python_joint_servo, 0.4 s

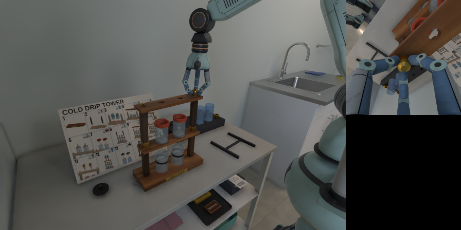R joints -26 17 98 0 60 11, 430 221 341, -1 3 -100, 96 27 0, 18, tips 0 -16 145, 15 10 145, -14 9 145. Torso joints 309. Base. Camera -106 705 568, 74 -52 -42, -57 -82 3
arm.servo_j([-0.462, 0.299, 1.707, -0.007, 1.046, 0.190])
arm.gripper.move(0.018)
arm.move_thumb(0.000, -0.016, 0.145)
arm.move_index(0.015, 0.010, 0.145)
arm.move_middle(-0.014, 0.009, 0.145)
torso.move(0.309)
base.move(0.000, 0.000, 0.000)

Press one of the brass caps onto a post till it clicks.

arm.servo_j([-0.461, 0.327, 1.724, -0.007, 1.004, 0.189])
arm.gripper.move(0.020)
arm.move_thumb(0.000, 0.011, 0.128)
arm.move_index(-0.019, -0.011, 0.117)
arm.move_middle(0.019, -0.011, 0.117)
torso.move(0.308)
